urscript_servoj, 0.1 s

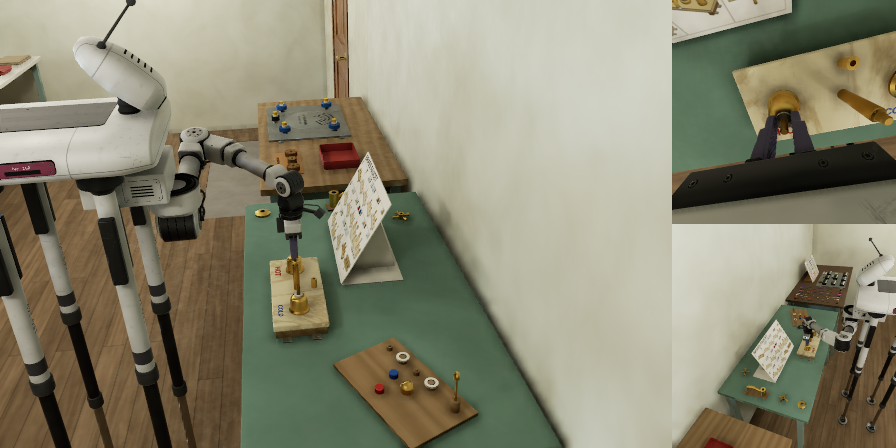R joints -90 103 90 138 81 81 133, 541 112 108, 0 0 -100, 0 -100 0, 20. Torso joints 674. Base. Camera 474 -1448 1027, 11 88 -47, 99 -14 -3
servoj([-1.5753, 1.7920, 1.5631, 2.4112, 1.4117, 1.4096, 2.3221])
rq_move(208)
set_torso([0.674])
set_base([0.000, 0.000, 0.0000])

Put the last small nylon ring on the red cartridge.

servoj([-1.5728, 1.7874, 1.5756, 2.4124, 1.4256, 1.4044, 2.3189])
rq_move(229)
set_base([0.000, 0.000, 0.0002])
